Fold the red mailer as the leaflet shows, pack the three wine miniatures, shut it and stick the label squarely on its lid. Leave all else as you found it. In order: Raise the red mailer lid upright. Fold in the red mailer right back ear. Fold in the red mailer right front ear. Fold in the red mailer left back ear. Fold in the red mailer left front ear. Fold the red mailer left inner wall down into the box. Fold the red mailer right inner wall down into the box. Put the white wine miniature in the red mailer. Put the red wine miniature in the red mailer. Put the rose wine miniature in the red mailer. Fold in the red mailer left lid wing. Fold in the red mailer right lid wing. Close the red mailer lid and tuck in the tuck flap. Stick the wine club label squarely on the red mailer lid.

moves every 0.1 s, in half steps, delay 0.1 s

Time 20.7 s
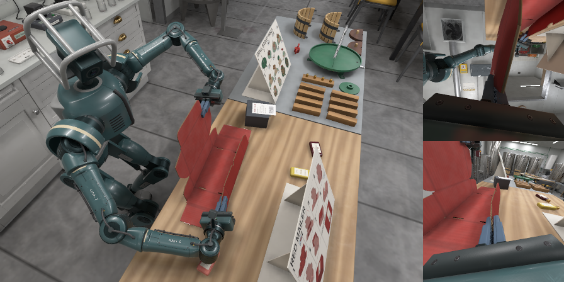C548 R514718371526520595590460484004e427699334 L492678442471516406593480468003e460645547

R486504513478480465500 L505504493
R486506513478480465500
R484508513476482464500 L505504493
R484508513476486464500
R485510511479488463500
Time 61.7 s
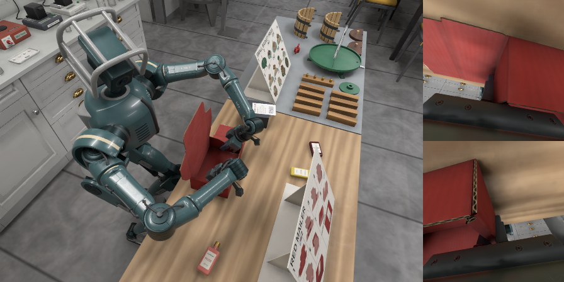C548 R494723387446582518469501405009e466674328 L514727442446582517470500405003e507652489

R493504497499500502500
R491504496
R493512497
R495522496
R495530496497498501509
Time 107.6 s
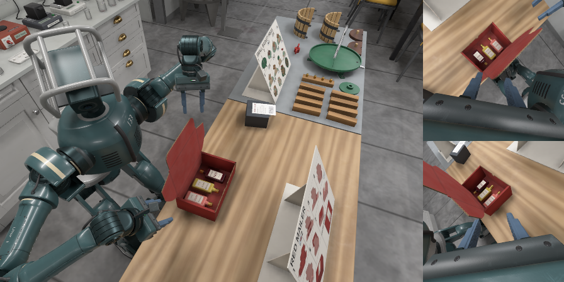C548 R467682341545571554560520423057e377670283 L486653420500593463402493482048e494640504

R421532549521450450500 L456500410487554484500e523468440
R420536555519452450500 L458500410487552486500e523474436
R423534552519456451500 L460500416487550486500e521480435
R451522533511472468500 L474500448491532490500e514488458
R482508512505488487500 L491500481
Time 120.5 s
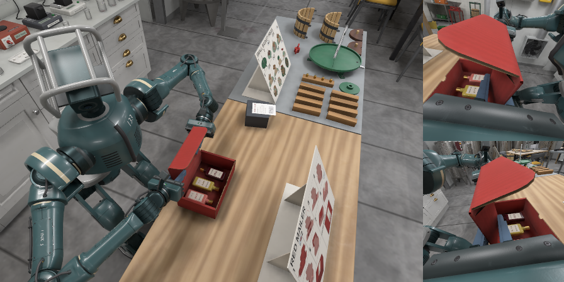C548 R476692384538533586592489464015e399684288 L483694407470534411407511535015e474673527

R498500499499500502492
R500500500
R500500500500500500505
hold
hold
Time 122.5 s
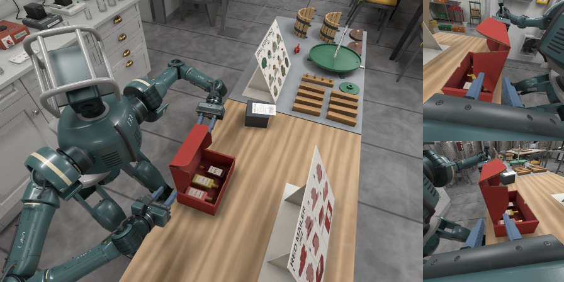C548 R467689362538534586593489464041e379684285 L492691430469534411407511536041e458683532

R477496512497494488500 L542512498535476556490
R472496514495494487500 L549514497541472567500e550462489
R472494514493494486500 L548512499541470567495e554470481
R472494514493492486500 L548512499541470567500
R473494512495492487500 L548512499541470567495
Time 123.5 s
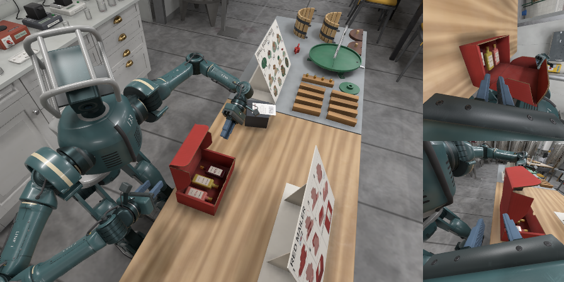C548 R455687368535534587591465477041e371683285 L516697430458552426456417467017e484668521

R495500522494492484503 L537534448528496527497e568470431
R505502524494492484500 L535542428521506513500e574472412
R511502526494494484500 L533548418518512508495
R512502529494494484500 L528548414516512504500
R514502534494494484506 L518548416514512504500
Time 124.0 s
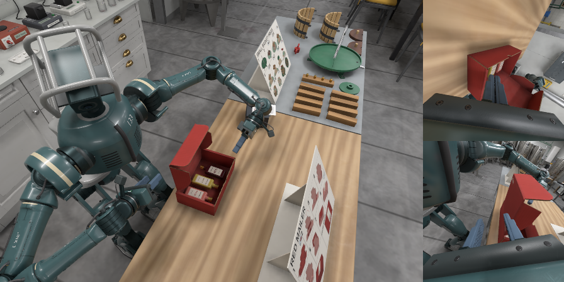C548 R454686374535534587586451485044e374684285 L526706415445557439478420444000e503661499

R521502548494494484500e561504504 L493546419509514504500
R527504564494494484505e581500508 L466546416506514507500
R530504572495494485500e587498511 L455546418504512510500
R533504566495494485513 L454544420502510510500
R545508532493494486500 L454534424500506504500
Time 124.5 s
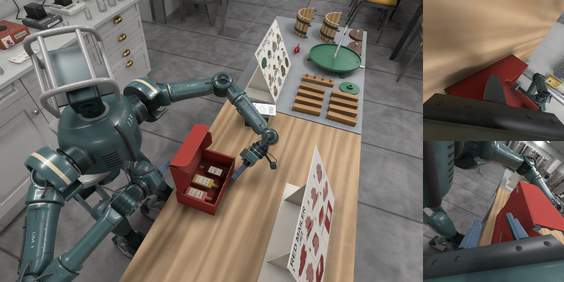C548 R460687389535534587578438493055e392685287 L523719392434558452476423440000e513665473

R554512495493496486519 L459522437
R551522478497496488500 L473512460500500500500
R542532477497496488520 L488506482
R535540480495494485500
R531546483494494484517
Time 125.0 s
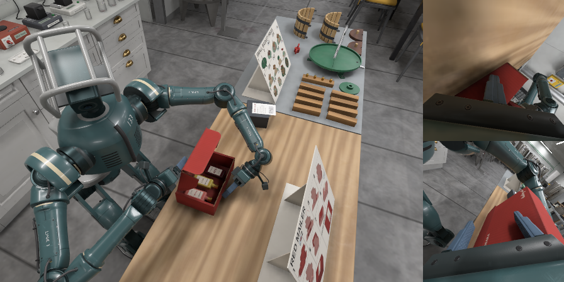C548 R473692390535534587569428501091e402690291 L514725378431557454476423440000e515669463

R529552482493494482500
R527552483492494483500
R523538488499500502500
R518520494507508520500
R510508498507508520500
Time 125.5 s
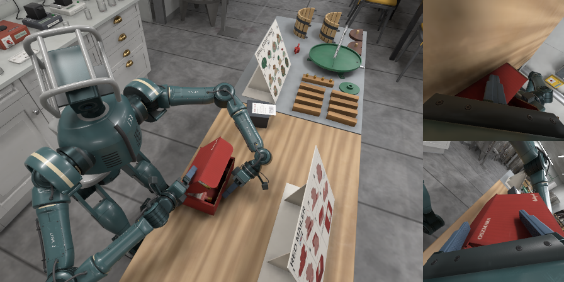C548 R480704386534534588560420507109e402699294 L514725378431557454476423441000e515669463

hold
hold
hold
L517466492499496497500
L534430486499492493500e498458499
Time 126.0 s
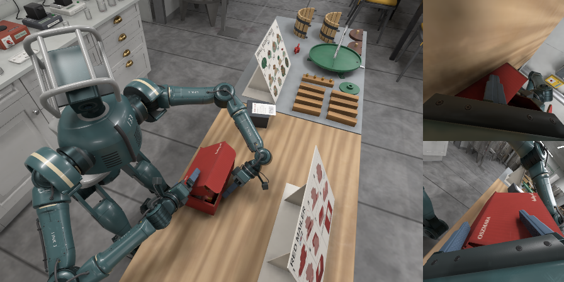C548 R481705386534534588567425503109e402699294 L514725378431557454476423441000e515669463

L526412489498492495500
L510410496499496497500
L503410499
L497410501
L479424504501502503500
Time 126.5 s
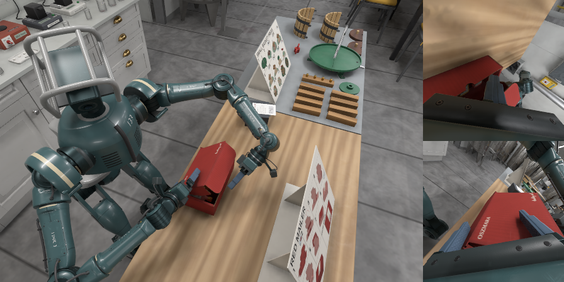C548 R481705386534534588567425503109e402699294 L519702376436559450476423440000e514658465

L459444509501504503500
R502504501501502503500 L456482512501504503500
R504506502501504507496 L465520511e497498523
R506508501503504512500 L480542507
R507508499506506516496 L490546504
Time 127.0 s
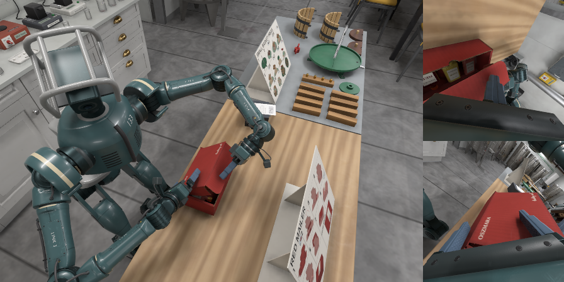C548 R481706386535534587568427502106e403699294 L511693378434558452476424440000e512652470

R509512499507508520500 L497552501
R508512501507510525497 L504552500
R508514501510510528500 L508552497
R509514499509510525500 L509548495
R506510501506506518500 L504530495
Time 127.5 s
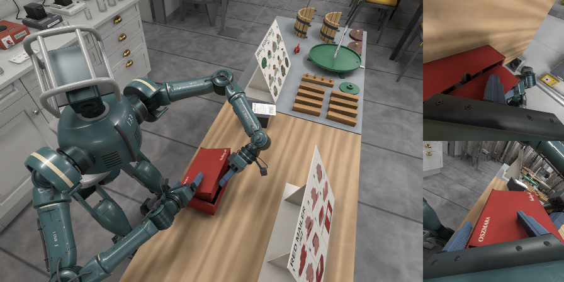C548 R483708386534534588580441491099e404699295 L511706379434558452476423440000e513658470

hold
L500500500
hold
R500504500499502502497 L503496503
R504508502502504510500 L517480516498494495500
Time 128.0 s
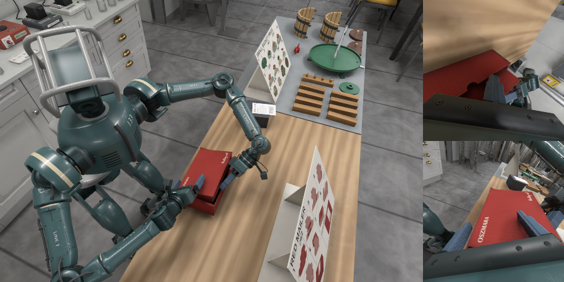C548 R484709386534534588584447487099e404699295 L511710378434558452476423440000e514660468

R507512503506504516500e508496501 L534464532497488492500
R506512502506504518500e508496501 L541454552497488492500
R504510502505506515497e504500502 L540454565498492495500
R504508502503506512500e502500501 L537460577499496497500
R503508503503504512496e504500502 L535470582
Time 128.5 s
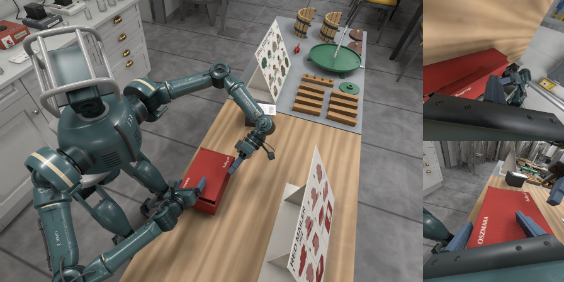C548 R485711387534534588589459481094e405698295 L520699391442560446477423440000e511656480

R503510503506506518500e504496500 L525480563500500500500
R500508500507508520500 L517488538
R488484482505504513500 L506496516
R473458460 L502498505
R467450445
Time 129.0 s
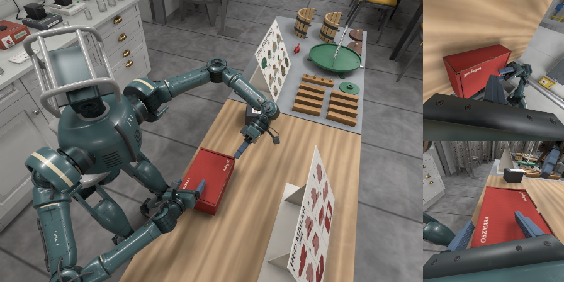C548 R484710384534534588592471475090e405697294 L525695403442560445477423440000e508656489

R468456437
R471460435500500500500
R474464439
R483478462
hold
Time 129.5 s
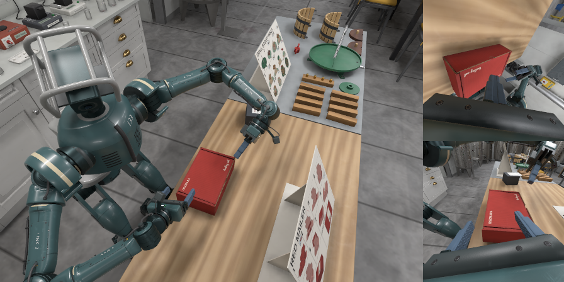C548 R476699369534534587592471475090e390691288 L525695403442560445477423440000e508656489

hold
hold
R498496460524514521492 L467500501
R492494416547526542484 L433500504e478492543
R489494398556532548500 L419498507e475498548
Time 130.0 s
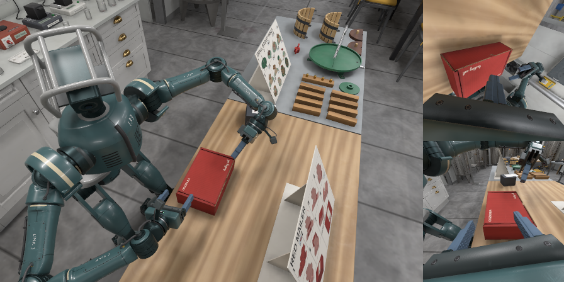C548 R475698361537527589593485466081e386691287 L520695403442560445477423440000e507656490

R493494399557532546489 L425500507e478504543
R495494400557532546500 L456502505500500500500
R495496400554530547491 L487500501
R494498395554530547500
R494498395557532546492
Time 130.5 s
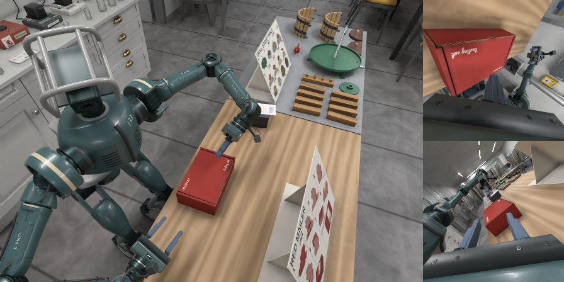C548 R472697335555503583575541449057e367692288 L508695404442560445477423440000e502656499

R494500395557532546500
R494502395554530547491
R493502395554530547500
R493504395554532547492
R493506393554532547500
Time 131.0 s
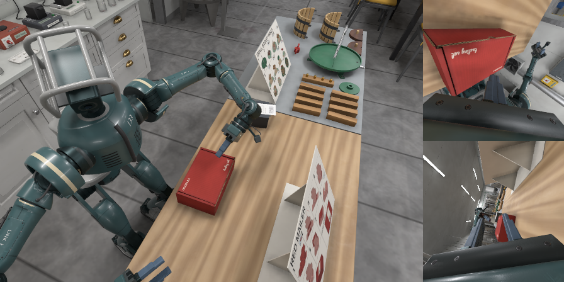C548 R470697303581494559527592473036e355686289 L508695404442560445477423440000e503656499

R492506401551530543500
R495504439532518527500
R498502480511506509500
hold
hold
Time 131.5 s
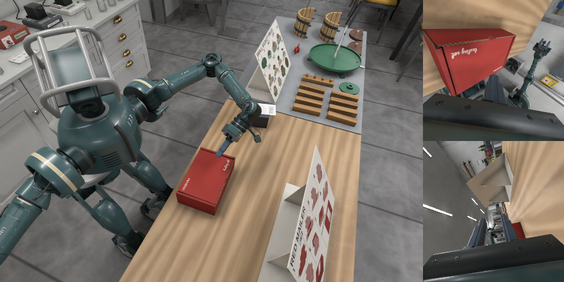C548 R468698286590500543500600500032e351680289 L508695404442560445477423440000e503656499

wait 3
R501498503
hold
R500500500
hold
hold
B500504507
B501509521
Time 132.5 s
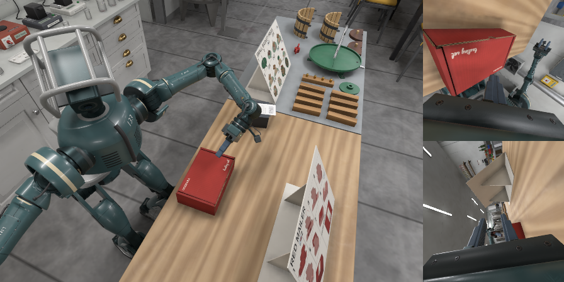C548 R468698286590500543500600500032e350680289 L508695404442560445477423440000e503656499

B503515536
B503521549
B503526558
B503529566
B504530571
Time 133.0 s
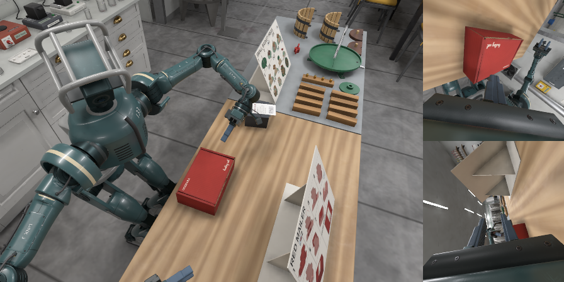C548 R492698305583500556500600500032e375680291 L514695428451560437486423437000e495656521

B504530572
B503529568
B503527562
B503523555
B503518544
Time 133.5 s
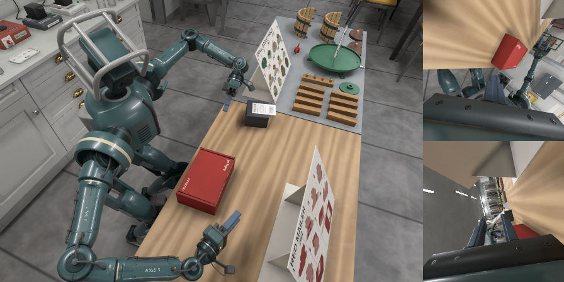C548 R527698348566500575500600500032e418680304 L516695472469560426503423436000e473656556

B502513531
B501507516
B501503508
B504505513
B508510527
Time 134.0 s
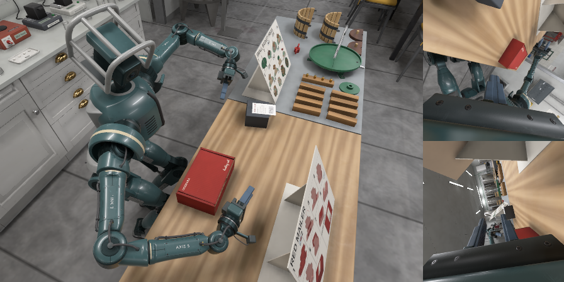C548 R538698367557500582500600500032e434680311 L514695489477560424510423437000e462656569

B513516543
B516521555
B518524563
L499500502 B519526568
B520527571
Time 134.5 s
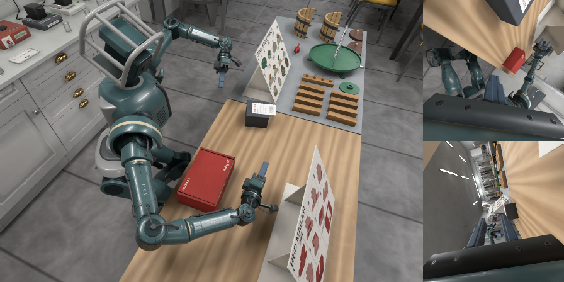C548 R556698399543500590500600500032e463680326 L512695515490560421520423439000e448656585

B519526568
B518524563
B516521556
B513516545
B509511531
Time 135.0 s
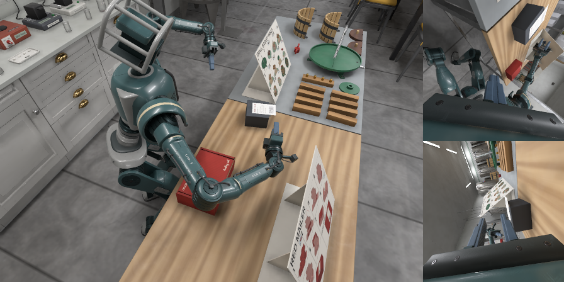C548 R572698447521500598500600500032e501680357 L502695550509560421534423445000e421656604

B504506516
hold
hold
hold
hold
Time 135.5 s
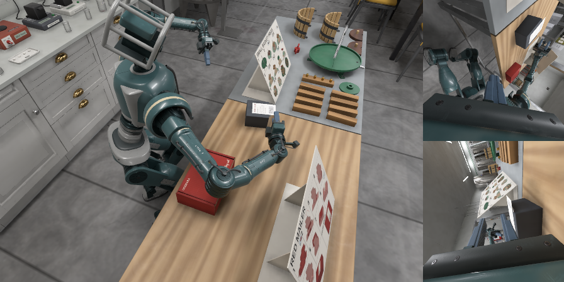C548 R575698464513500599500600500032e509680366 L496695560515560422538423448000e414656607

hold
hold
R503524497
R505548493
R505556493500502500500
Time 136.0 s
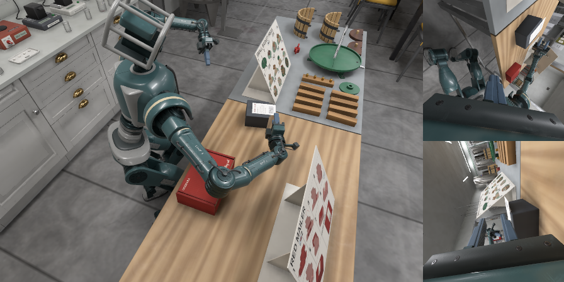C548 R575700463513500599500600500032e509681366 L496695560515560422538423448000e414656607

R505550493
R502532496
hold
hold
hold
hold
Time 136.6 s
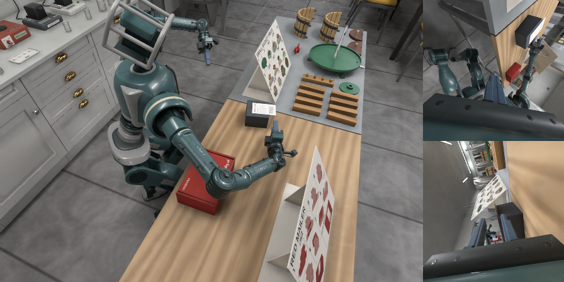C548 R576710462514500599500600500032e510685368 L496695560515560422538423448000e414656607

hold
R503500499
hold
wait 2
R505500535
R509502567500500500495
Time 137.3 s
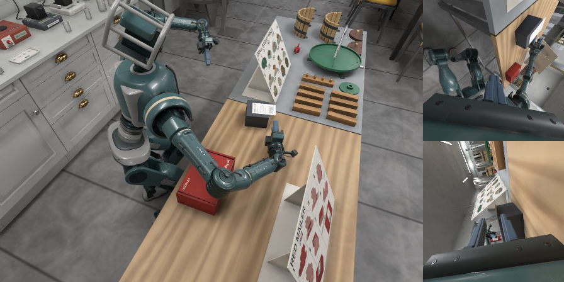C548 R576710462514500599500600500032e510685368 L496695560515560422538423448000e414656607

R509504571
R508504562500500500492
R508502553
R505500544
R502500525
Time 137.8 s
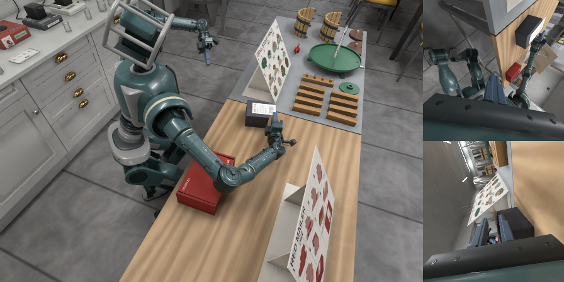C548 R578711479513500599500600500024e517692376 L496695560515560422538423448000e414656607

R501500509
hold
R500500500500500500492
hold
hold
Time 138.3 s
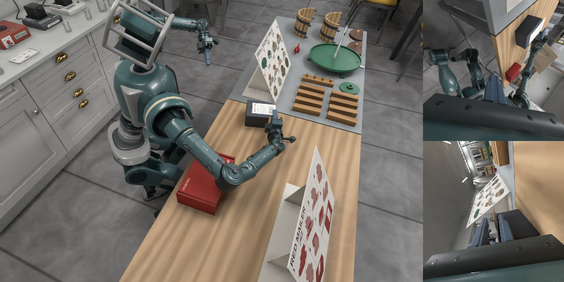C548 R579711482514500599500600500018e518693378 L496695560515560422538423448000e414656607

hold
R498500499500500500493
hold
hold
R500500500500500500492
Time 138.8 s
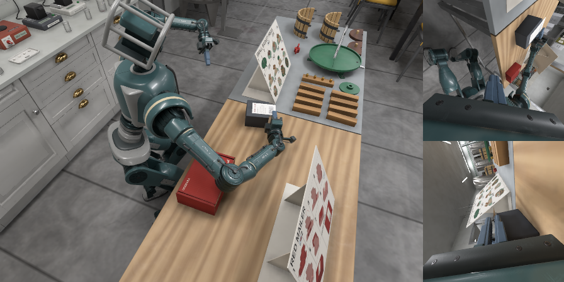C548 R579711482514500599500600500007e518693378 L496695560515560422538423448000e414656607

hold
R500498500500500500500
hold
hold
hold
